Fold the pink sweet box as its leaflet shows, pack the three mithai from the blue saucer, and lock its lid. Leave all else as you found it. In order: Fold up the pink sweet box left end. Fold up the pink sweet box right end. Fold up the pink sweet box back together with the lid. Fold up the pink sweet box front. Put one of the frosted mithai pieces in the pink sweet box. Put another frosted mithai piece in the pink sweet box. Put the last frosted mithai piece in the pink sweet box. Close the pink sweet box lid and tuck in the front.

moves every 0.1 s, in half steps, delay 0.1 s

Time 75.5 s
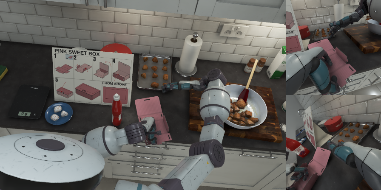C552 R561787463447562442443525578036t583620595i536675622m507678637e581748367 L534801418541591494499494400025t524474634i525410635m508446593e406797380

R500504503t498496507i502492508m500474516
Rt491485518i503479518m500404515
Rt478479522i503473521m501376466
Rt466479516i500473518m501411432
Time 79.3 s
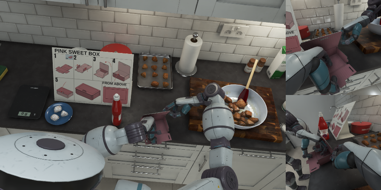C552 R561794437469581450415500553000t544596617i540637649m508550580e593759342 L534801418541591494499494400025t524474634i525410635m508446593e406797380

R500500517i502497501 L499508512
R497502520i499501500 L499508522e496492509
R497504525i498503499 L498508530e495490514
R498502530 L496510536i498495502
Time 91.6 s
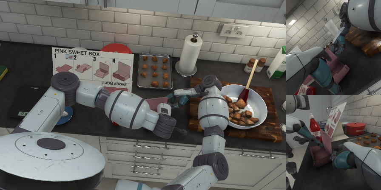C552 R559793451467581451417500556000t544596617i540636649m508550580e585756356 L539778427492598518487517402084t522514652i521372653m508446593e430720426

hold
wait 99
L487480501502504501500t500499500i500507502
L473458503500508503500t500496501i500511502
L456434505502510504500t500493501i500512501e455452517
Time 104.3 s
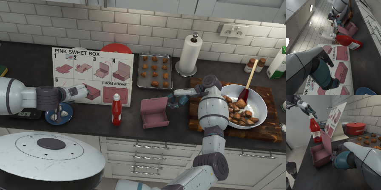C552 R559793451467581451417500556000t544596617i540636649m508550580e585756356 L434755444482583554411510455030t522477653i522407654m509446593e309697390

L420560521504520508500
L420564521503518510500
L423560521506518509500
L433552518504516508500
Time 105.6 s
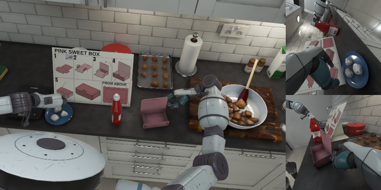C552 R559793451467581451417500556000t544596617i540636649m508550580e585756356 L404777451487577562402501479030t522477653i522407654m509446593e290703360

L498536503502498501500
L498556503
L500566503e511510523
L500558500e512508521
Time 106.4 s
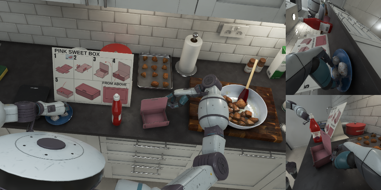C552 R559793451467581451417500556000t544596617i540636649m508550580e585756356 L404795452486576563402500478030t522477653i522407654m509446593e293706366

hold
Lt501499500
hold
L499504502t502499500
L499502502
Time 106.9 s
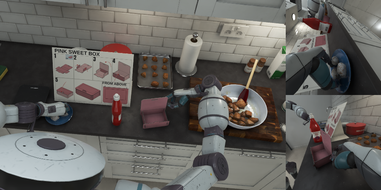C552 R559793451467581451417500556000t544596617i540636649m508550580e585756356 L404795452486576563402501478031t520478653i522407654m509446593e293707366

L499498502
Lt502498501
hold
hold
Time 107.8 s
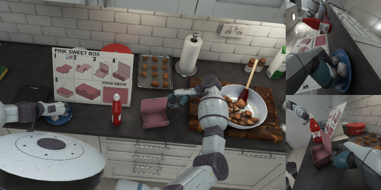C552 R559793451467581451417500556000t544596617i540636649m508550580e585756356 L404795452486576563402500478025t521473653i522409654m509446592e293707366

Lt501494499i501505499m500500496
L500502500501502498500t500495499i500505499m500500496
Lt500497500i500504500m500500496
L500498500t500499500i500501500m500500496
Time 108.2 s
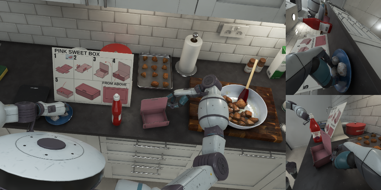C552 R559793451467581451417500556000t544596617i540636649m508550580e585756356 L404795452487576563402501479017t522468652i523414654m509446587e293707366

L500488500m500499497
L500476500t500497500i500503500m500499499
L500454500
L500434500
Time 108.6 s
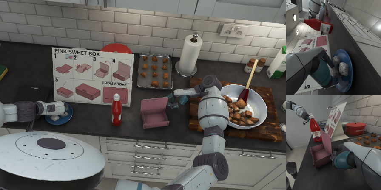C552 R559793451467581451417500556000t544596617i540636649m508550580e585756356 L404793452487576563402501479017t521468653i522414654m509445583e292706365

L500428500t501495499i501505499
L500436500
L500462500
Lt500495499m500500499
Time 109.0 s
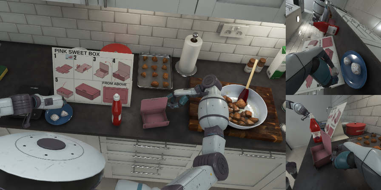C552 R559793451467581451417500556000t544596617i540636649m508550580e585756356 L404778452487576564402501479016t522467653i523415655m509445583e290703361

Li500505499
hold
Lm500500499
hold
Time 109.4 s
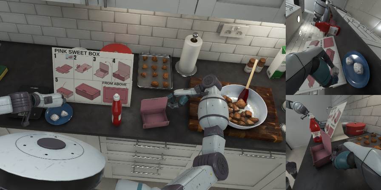C552 R559793451467581451417500556000t544596617i540636649m508550580e585756356 L404777452487576563402501479015t521466653i523415655m509445582e290703360

L511492495t501495499
L527480490497498500500i501505499m500499499
L547464483
L565450476496496499500m500500499e526486549
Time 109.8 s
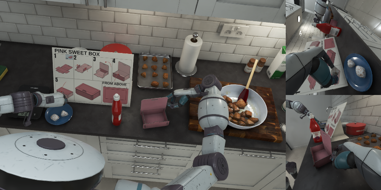C552 R559793451467581451417500556000t544596617i540636649m508550580e585756356 L408774451487577562402501478015t522466653i523416654m509445581e291703362

L574440473496496499500t500495499m500500499e532480558
L578438471496496499500m500500499e539478566
R500502500 L578442471496496499500e541476569
L577442472496496499500e549474573
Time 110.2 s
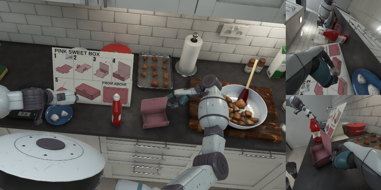C552 R559793451467581451417500556000t544596617i540636649m508550580e585756356 L424761445486579560403501475015t522465653i523416654m509444580e297699374

L577440472496496499500e551470572
L577438472496496499500e559466572
L577440472496498499500e567464571
L577440472496496499500e571456569
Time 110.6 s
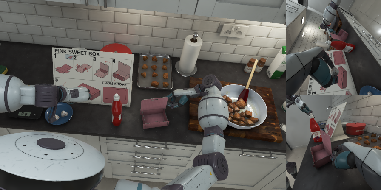C552 R559793451467581451417500556000t544596617i540636649m508550580e585756356 L441748439485581557404501473014t522465653i523416654m509444580e309693390

L577442472496496499500e578454567
L579442473497496498500e578456562
L583452474494496498500e588458562
L591464477494496498500e598460562
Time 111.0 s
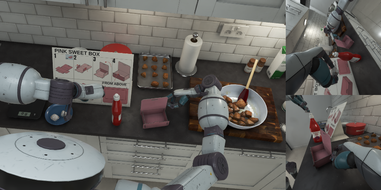C552 R559794451467581451417500556000t544596617i540636649m508550580e585756356 L458736433484583553405502470014t522465652i523416654m509444580e325683404

L596478481496496499500e607466561
L598492485496496499500e612478557
L601500487495496496500e615484549
L603498488495496496500
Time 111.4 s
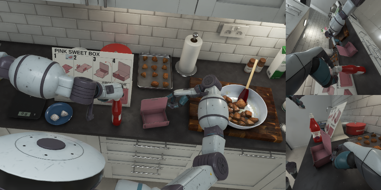C552 R559794451467581451417500556000t544596617i540636649m508550580e585756356 L479732429483586549406501467014t522465652i523416654m509444580e348676417

L598504492497496498500
L594524497497496498500
L583544509497498498500e591524524
L572562520497498498500e572534520
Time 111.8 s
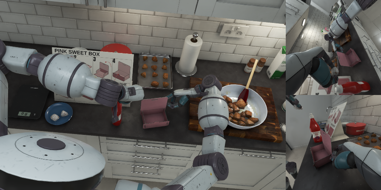C552 R559793451467581451417500556000t544596617i540636649m508550580e585756356 L501735427483587546407501463014t522465652i523416654m509444580e373676426

L562574528e560546516
L556580531497498498500t501495499i500505499m500500499e554554515
L556578531e551554512
L556580528500500497500e550556509
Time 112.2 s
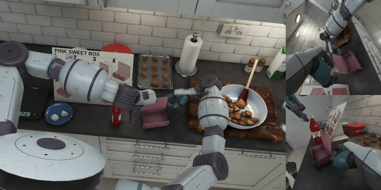C552 R559793451467581451417500556000t544596617i540636649m508550580e585756356 L514751433482589543408500461014t522465652i523416654m509444579e388684430

L558580530500498497500e550554507
L558578530498498496500e552554503
L552584528e549558501
L546586526498500499500e543558499
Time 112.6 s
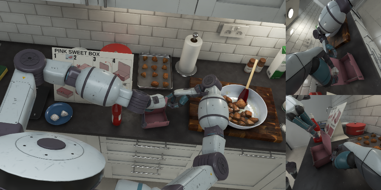C552 R559793451467581451417500556000t544596617i540636649m508550580e585756356 L527768439483590541409501460014t522465652i523416654m509444579e400695432

L532584521e532556496
L517580510e518552496
L505570504e505546496
L499558502e500538497
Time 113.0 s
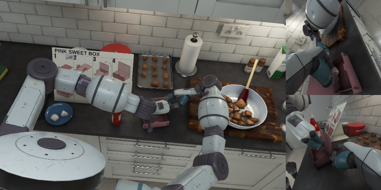C552 R559793451467581451417500556000t544596617i540636649m508550580e585756356 L534785443482590540409500459014t522465652i523416654m509444579e408707431

L496544502e497530498
L497532500e497522498
L497522500e498514499
L500512500e500506500
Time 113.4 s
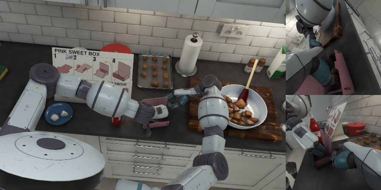C552 R559793451467581451417500556000t544596617i540636649m508550580e585756356 L533794443483590540409500460014t522465652i523416654m509444579e409713430

L500506500t500498500i500503500e500504500
Lt501500500i500499500e498500499
Lt500501500
hold
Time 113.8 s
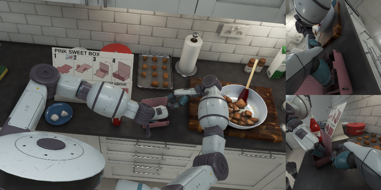C552 R559793451467581451417500556000t544596617i540636649m508550580e585756356 L533795443483590541408501460015t522466653i523415655m509444579e409714430

Lt500501500i500499500
Lt500501500
Lt500502500i500498500
hold
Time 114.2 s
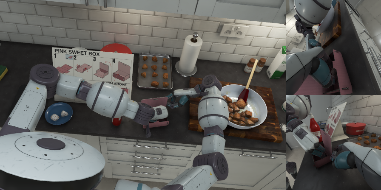C552 R559793451467581451417500556000t544596617i540636649m508550580e585756356 L533795443483590541408501460017t522467653i522414654m509444579e409714430

Lt500502500i500498500
hold
Lt501500500
Lt500499500
L500494500
L500484500
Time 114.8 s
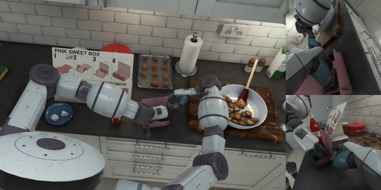C552 R559793451467581451417500556000t544596617i540636649m508550580e585756356 L533795443483590541408501460020t522469653i522412654m509444579e409714430

L500468500t500501500m500501502
L500456500t500503500i500501500m500501507
L500460500m500502509e498472503
Li500500501m500501509e500482503
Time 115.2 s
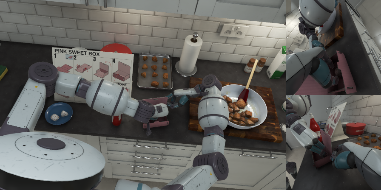C552 R559793451467581451417500556000t544596617i540636649m508550580e585756356 L533789443483590541408501460020t522469653i522412654m509446582e408711431

Lt500501500i500499500m500500507
L502500501m500500503
Lm500499502
hold
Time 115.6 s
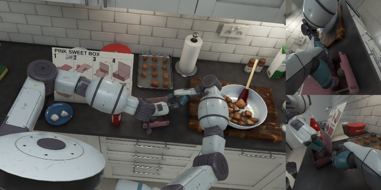C552 R559793451467581451417500556000t544596617i540636649m508550580e585756356 L533787443483590540408501460021t522471653i523412654m509447591e408709431

L498494499t500503500i500498500
L495458496498498499500m500500501
L488420493i499499500e483452503
L471406486500496500500e470440503
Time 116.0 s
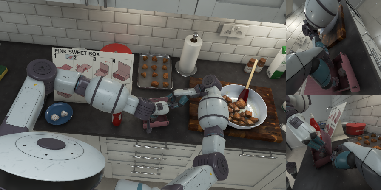C552 R559793451467581451417500556000t544596617i540636649m508550580e585756356 L533783443483590540409501459024t521473653i523410654m509446592e407707431

L454412479500492500500e462444502
L443422473500490500500e456450500
L441420472499490502500e454450499
L440422471497490500500e454450496
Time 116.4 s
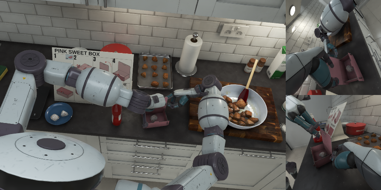C552 R559793451467581451417500556000t544596617i540636649m508550580e585756356 L524764438482590540411502455025t521474653i522410654m509446593e399695431

L440424471497490500500
L441422472499490502500
R502498501501498498500 L440422471499490502500
R511494505504494495500 L436426473499490502500e452448487
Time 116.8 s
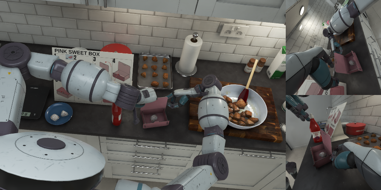C552 R559793451467581451417500556000t544596617i540636649m508550580e585756356 L513749433481591538414502450025t521474653i522410654m509446593e388685430

R522484511507490490500 L429432478499488502500e445450484
R531476518512484484500 L417452491499486502500e431466482
R539470521514478481500 L405476505497484500500e419484478
R542470521515476479500 L398496515497482500500
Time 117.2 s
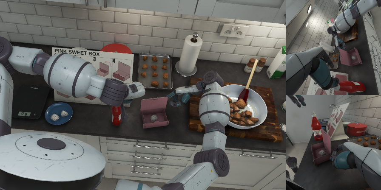C552 R564790453476585454413503550000t544596617i540636649m508550580e585751360 L496732427478591536418503442025t521474653i522410654m509446593e375676427

R541466522518476479500 L398498517497480500500
R534470515518478479500 L398502517497480500500
R525474506520478480500 L401506514497482500500e407508464
R515474496521478481500 L403520514497482500500e411512462
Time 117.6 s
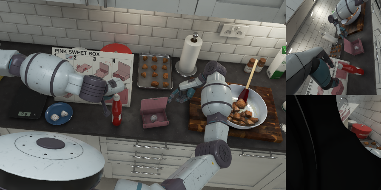C552 R573785458497593463407511535000t544596617i540636649m508550580e586743364 L473732430474592531427502432025t521474653i522410654m509446593e355678421

R504474491522480484500e531492468 L409534513500482500500e418524463
R499478487523480485500 L413550514500484500500e426536463
R499478487523480485500 L418558514497486500500e429540461
R501480486523480485500 L419562513497486500500e429540458
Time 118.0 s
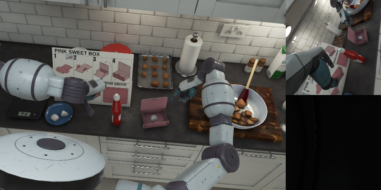C552 R576779457514597480404519522000t544596617i540636649m508550580e592741358 L453739432472592527436503423025t521474653i522410654m509446593e337683412

R501482486522480487500 L419562510500486500500e431540455
R499478484524480488500 L420560511500486500500e434536452
R499480484524480488500 L420562511498486499500e437536447
R499480484523480485500 L420560511498486499500e440534444
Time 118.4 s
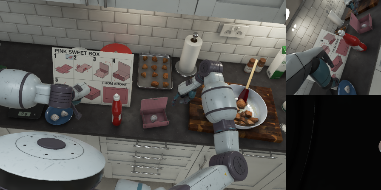C552 R576775455527596501404526512000t544596617i540636649m508550580e599741349 L435752435470593522444502417025t521474653i522410654m509446593e321692402

R490482483522480487500 L420560511500486500500e441530442
R460492476513484489500 L419562513500484500500e444530442
R436498473504488491500 L422560512498486499500e449526441
R429504475496494495500 L431552509498488499500e459520448
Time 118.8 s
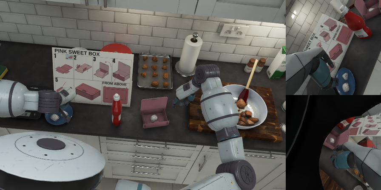C552 R573771452535592520406535503000t544596617i540636649m508550580e603741341 L418766437468593518454501411025t521474653i522410654m509446593e309699389

R438506480493498500500 L444542509500490500500e468514459
R455506487492500501500 L461530506500494500500
R470508490 L476520505500496500500
R485500497 L488510503
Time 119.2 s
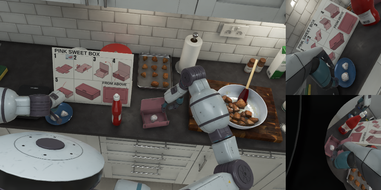C552 R560772447537591518407537499000t544596617i540636649m508550580e601743342 L405775439467593515460501408025t521474653i522410654m509446593e301702380

hold
R500500500
hold
R500506500 L500502500t500501500i500499500
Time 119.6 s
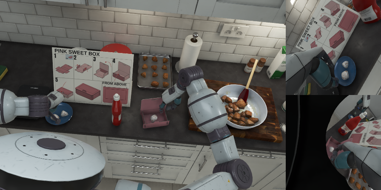C552 R558772446536592517407537499000t544596617i540636649m508550580e601744343 L403777439467593515461501408025t521474653i522410654m509446593e300703379

R496538499497500500500 L499516502497498500500
R494570498496498499500 L498534503493496502500
R496574499496498499500 L499554504492496504500
R499554502 L498562506495496504500
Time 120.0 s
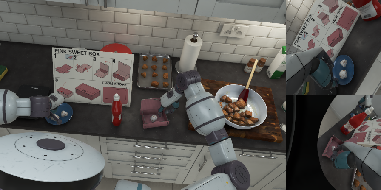C552 R557782446536592515407537498000t544596617i540636649m508550580e600747342 L403782439466593511463497407026t521475653i522409654m509446593e301704380

R500528500 L498554503496498502500e514514515
L500538500e507506510
L500520500
L500512500
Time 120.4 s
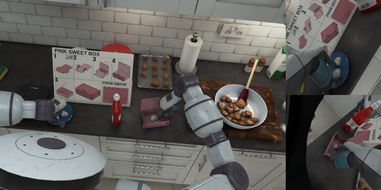C552 R557787446536592515407537498000t544596617i540636649m508550580e599749341 L403792440464593508464494407026t521475653i522409654m509446593e304707384

L502504504504502498500
R500502503 L502504507t500501501
L501508506
R500500500 L502512504501500498500
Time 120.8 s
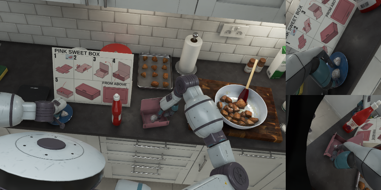C552 R557787446536592515407537498000t544596617i540636649m508550580e599749341 L403793441465593510464496407027t521475653i522409654m509446593e304708383

hold
L500504500
hold
L500504500500500500500
Lt501500500i500499501
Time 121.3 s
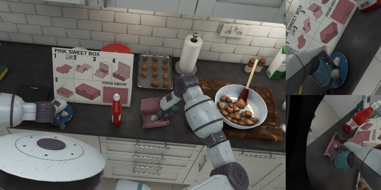C552 R557787446536592515407537498000t544596617i540636649m508550580e599749341 L403794441466593511464497407026t521475653i522410654m509446593e304708384

hold
R493504500503500500500 L500500500
R484508501 L500498500t500498500i500501500
R474508501504500501500 Lt500496499i500504499
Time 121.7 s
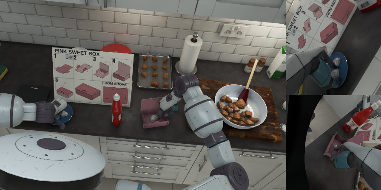C552 R556788446536592516407537498000t544596617i540636649m508550580e599750341 L403794441466593511464498407026t522475653i522410655m509446593e304708384

R466502502507500500500 L499498502t500493499i501508499m500500497
R463500500507500500500 Lt500493499i501507499m500501496
R466498500507500500500 L498500499t500501500i500499500m500500501
R471500499 L500502500503502500500t500500501i500500501
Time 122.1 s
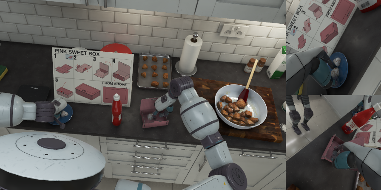C552 R550788446536591519407537499000t544596617i540636649m508550580e598752341 L403794441466593511464497407016t522468653i523417654m509446590e304708383

R480498500504500501500 L500502500t500498501i500502501
R493486502
R506468502 Lt500495500i501506500
R513446502 L500490500t500498499i501503499
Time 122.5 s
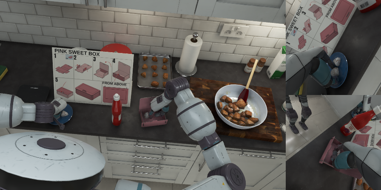C552 R545787446536590522407537501000t544596617i540636649m508550580e598753341 L403794441466593512463499407016t522468654i523417655m509446593e304708383

R518430503 L500476500t500495499i501506499m500500498
R538434506497500500500 L500452500t500493498i500506498m500501496
R561456508 L500434497t500496499i500503499e493476490
R577476509496500499500 L501430498m500500496e491470491
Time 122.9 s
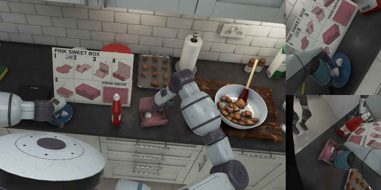C552 R550774447536591522407537500000t544596617i540636649m508550580e599747343 L403789441466593512463499407013t522466653i523419655m509446591e303707382

R583486509496500499500 L502436501500500500500m500500497
R585494510496500499500 L500464500m500499497
R582490513497502500500 L500486500
R565494510
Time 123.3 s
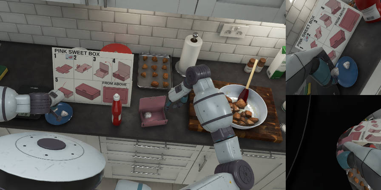C552 R568770449536591520407537499000t544596617i540636649m508550580e602742342 L403776441466593513463499407013t522466653i523419655m509446586e301702380

R547496507497500498500
R525498503
hold
hold
